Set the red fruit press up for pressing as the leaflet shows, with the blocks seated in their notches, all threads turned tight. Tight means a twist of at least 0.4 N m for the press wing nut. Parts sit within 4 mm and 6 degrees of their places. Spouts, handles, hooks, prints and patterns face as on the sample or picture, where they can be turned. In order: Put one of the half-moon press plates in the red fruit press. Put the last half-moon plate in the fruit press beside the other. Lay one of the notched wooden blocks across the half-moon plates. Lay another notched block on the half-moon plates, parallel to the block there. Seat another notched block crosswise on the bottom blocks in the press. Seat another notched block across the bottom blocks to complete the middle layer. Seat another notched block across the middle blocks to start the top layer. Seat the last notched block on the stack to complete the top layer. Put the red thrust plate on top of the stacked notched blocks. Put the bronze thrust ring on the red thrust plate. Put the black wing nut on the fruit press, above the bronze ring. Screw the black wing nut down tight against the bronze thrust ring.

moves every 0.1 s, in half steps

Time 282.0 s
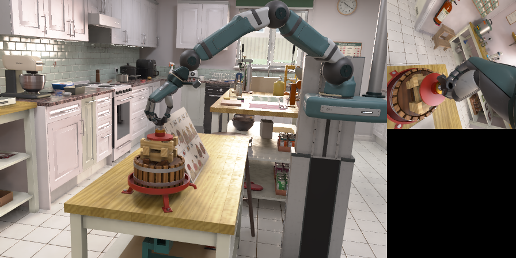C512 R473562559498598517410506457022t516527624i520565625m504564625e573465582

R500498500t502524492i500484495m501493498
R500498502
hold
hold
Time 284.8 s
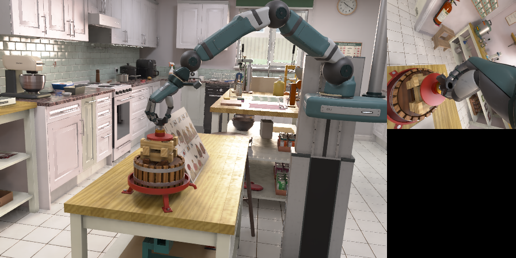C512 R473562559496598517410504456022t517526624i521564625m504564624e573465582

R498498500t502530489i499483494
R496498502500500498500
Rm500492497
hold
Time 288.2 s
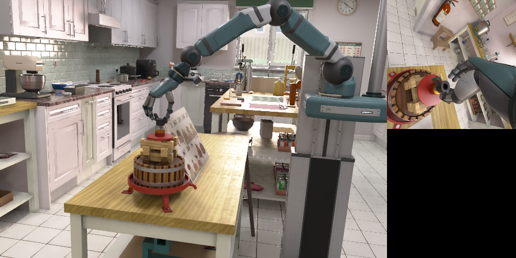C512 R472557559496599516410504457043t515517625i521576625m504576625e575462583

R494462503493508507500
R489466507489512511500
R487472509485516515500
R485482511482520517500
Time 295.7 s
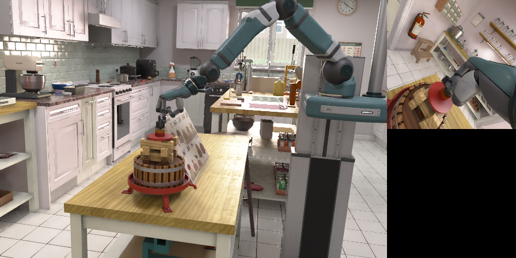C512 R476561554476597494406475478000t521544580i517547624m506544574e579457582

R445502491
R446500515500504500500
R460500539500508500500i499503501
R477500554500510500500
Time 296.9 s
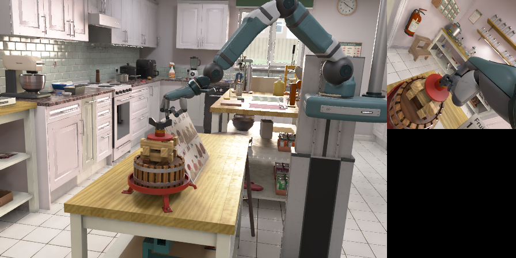C512 R481562562476597495405475481000t521544580i517549625m506544574e580455585

R481500446500492500500i499500500
R462502454500494498500i500497499
R456500472i500499500
R463500489
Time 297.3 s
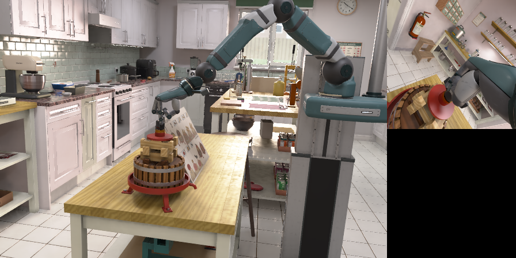C512 R473562552477597494406476477000t521544580i518545624m506544574e577460582

R478500498
R492500501
Ri499502501
hold
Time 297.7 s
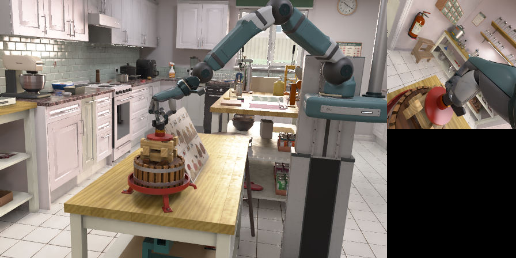C512 R472562552477597495406476477000t521544580i518545624m506544574e576462581

Ri499503501
R498500500i499504501
R490500505500502502500
R479500512500504502500i499503501
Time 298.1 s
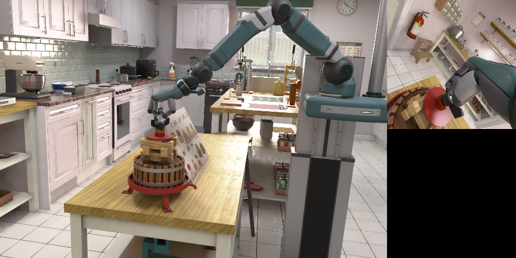C512 R470562553476597494406475478000t521544580i517547624m506544574e575462581

R471502528500506500500i499502501
R472502544500508500500i499502501
R489500553500508500500
R511500555500508500500
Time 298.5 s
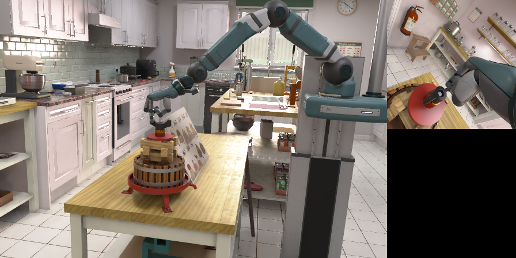C512 R467563562476597496405476483000t521544580i517549625m506544574e574464584

R532500547500506500500
R543502532500504500500
R545502516
R538502503500500500500i500498499
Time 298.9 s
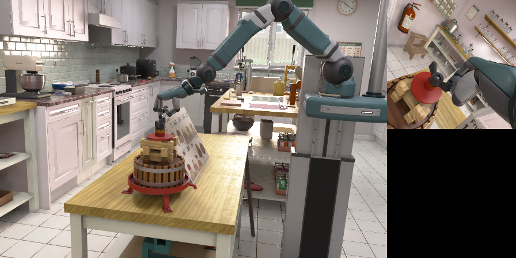C512 R475563568475597496404475485000t521544580i517551625m506544574e577458587

R524500498
Ri500497499
Ri500501500
hold
hold
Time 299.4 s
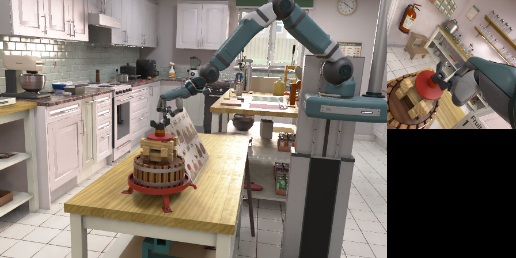C512 R477563567476597496404475485000t521544580i518546624m506544574e578457587

R504500496
R507500493500498500500
R509498493i499503501
R511498493502498500500
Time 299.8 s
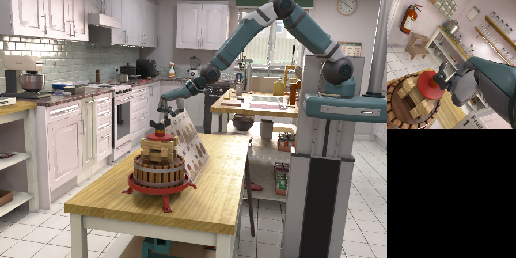C512 R478563566476597496404475484000t521544580i518546624m506544574e579456587

R511500491i499504501
R509500491500498498500
R507500489
R507500489500498500500i499504501
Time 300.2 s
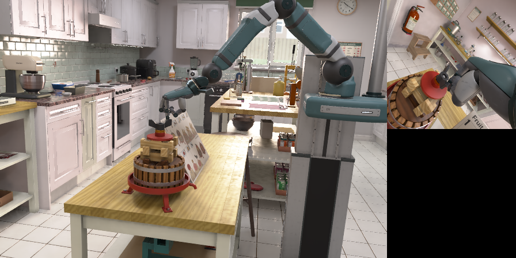C512 R480563565476597496404476483000t521544580i517547624m506544574e580456586

R507502489
R507500489500498500500
R505500488500498500500i499504501
R503500488500498500500
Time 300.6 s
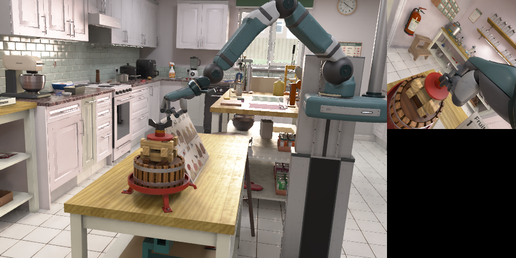C512 R481563562476597495405476482000t521544580i517548625m506544574e580455585

R503500488500498500500
R503500488500498500500
R501500488500498500500
R501500486500498500500
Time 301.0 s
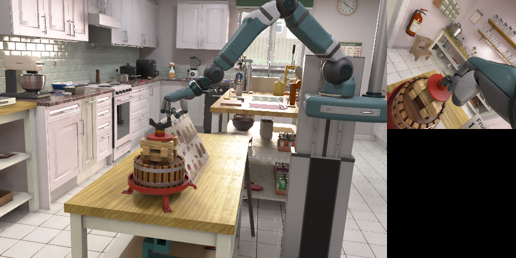C512 R481563560476597495405476480000t521544580i517549625m506544574e580455584

R499500486500498500500
R497500488500498500500
R497500488500498500500
R497500486500498500500
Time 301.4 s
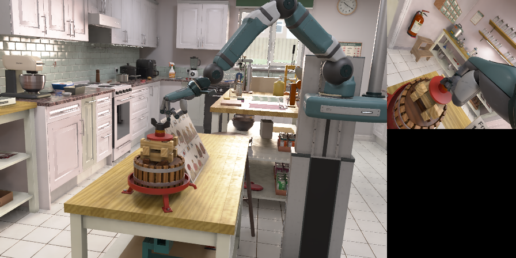C512 R481563558476597495405476479000t521544580i517548624m506544574e580456584

R495500486500498500500
R493500485
R493500485500498500500
R491500485
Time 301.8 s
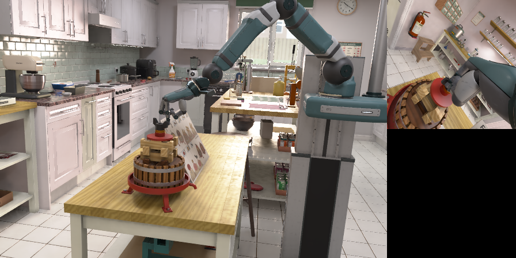C512 R480563556477597494405476478000t521544580i518546624m506544574e579457583

R489500487
R489500487500498502500
R487500487i499507502
R485500487
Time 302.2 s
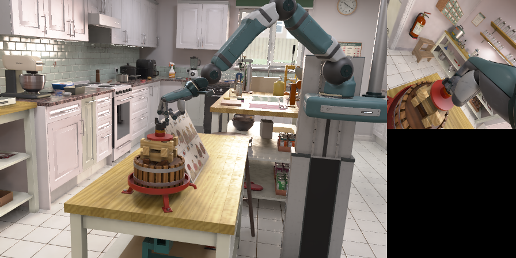C512 R479563554476597494406476477000t521543580i518543623m506544574e579458582

R485500487
R500502498500500500500
R504500498i498510503
Ri498510503
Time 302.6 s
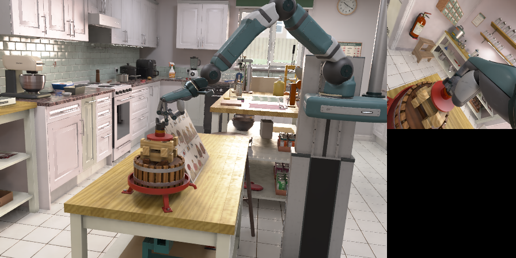C512 R479563554476597494406476477000t521543581i518544623m506544574e579458582

Ri498510503
Ri498511503
R496500500
R494500497i498512503
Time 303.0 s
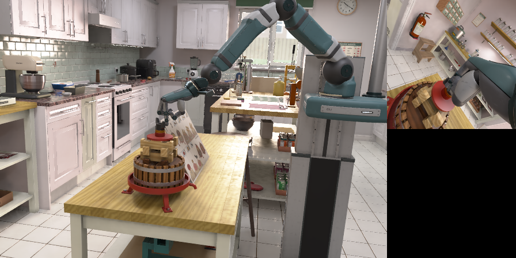C512 R479563554477597494406476477000t521544580i518545624m506544574e579458582

R488498497
R484498495
R481498492
R481498490
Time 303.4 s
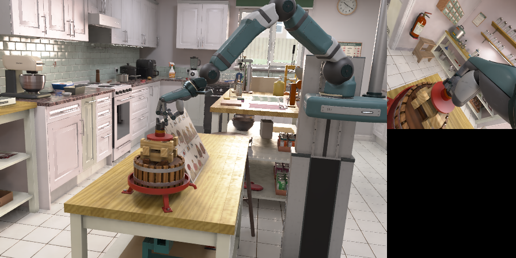C512 R478563553477597494406476477000t521543581i518542623m506544574e578459582

R483498492
Ri497517504
Ri497518504
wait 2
R488498497i497518504
R490496499
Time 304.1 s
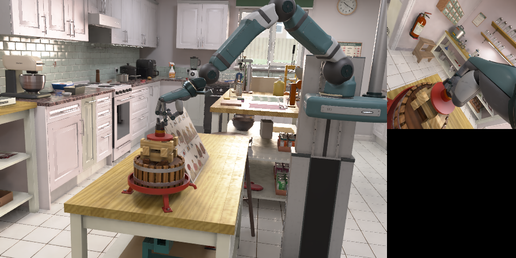C512 R478563553477597494406476477000t521543581i518542622m506544574e578459581

R494494501i497518504
R497490506500502502500
R501478510i497517504
R505466512i497517504
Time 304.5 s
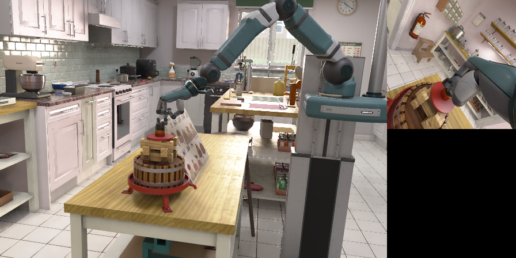C512 R478562554476597494406476477000t521543580i517546624m506544574e579457582

R513456515500502502500i497517503
R525454514i498514502
R543452514i500497499
R557450515i501492498
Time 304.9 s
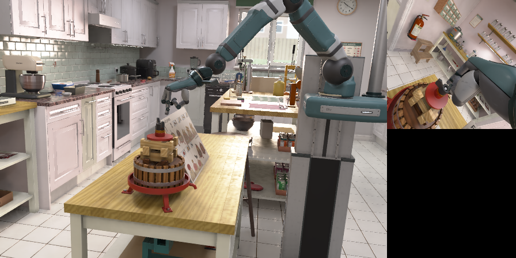C512 R484552557475597494406475478000t521544580i516557627m506544574e586449584

R573454519i501492498
R584460522i501497499
R588466522i500499500
R586468522
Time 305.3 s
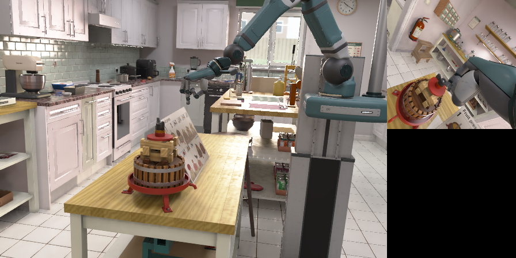C512 R500544561475597494406474478000t521544580i517548625m506544574e601438588

R574474521500502498500
R561478517
R541486512
R526490506
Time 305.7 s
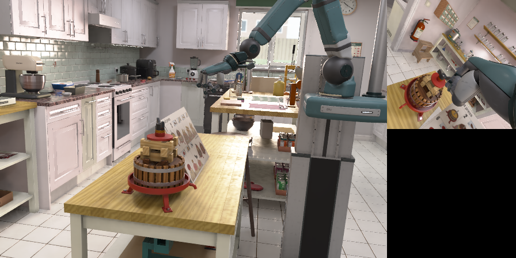C512 R514539565475597494406475479000t521544580i517547624m506544574e613432591

R512496503
hold
hold
R500500500500500500500
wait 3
Rt500501502i499504501m500500501
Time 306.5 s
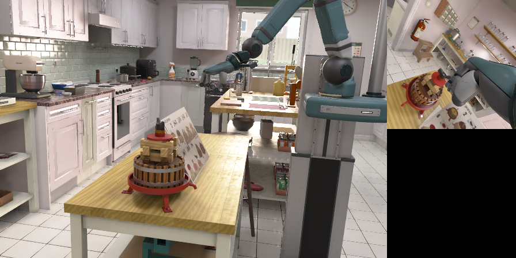C512 R515538565476597495406475479000t521544580i517547624m506544574e615432591

Rt499498517i498518504m500500511
Rt497481539i499533505m499510532
Rt495458542i501550501m498538547
Rt496448526i502542497m498559538
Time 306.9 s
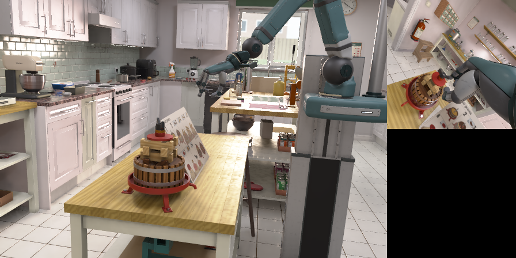C512 R515538565476597495406475479040t517519623i517586629m504563616e615432591

Ri503527496m499553519
Rt499480498i503513497m500529503
Rt500492498i503506499m500511500
hold
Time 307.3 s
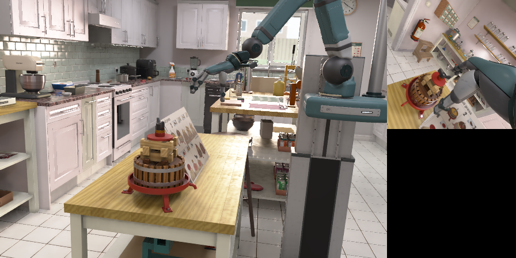C512 R515538565476597495406475479096t515489623i520605624m504605626e615432591

Rm500502500
hold
hold
hold
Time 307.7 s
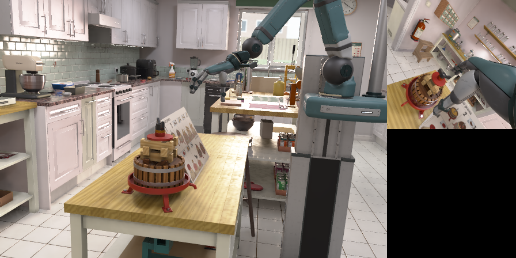C512 R515538565476597495406475479096t515488623i521606624m504606626e615432591

hold
hold
hold
hold
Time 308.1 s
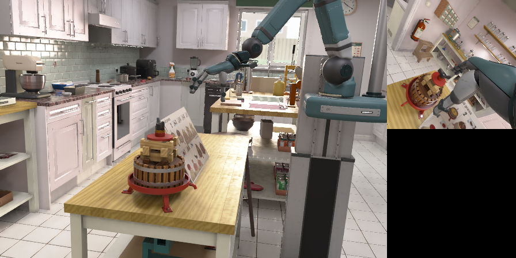C512 R515538565476597495406475479096t515488623i521606624m504606626e615432591

done
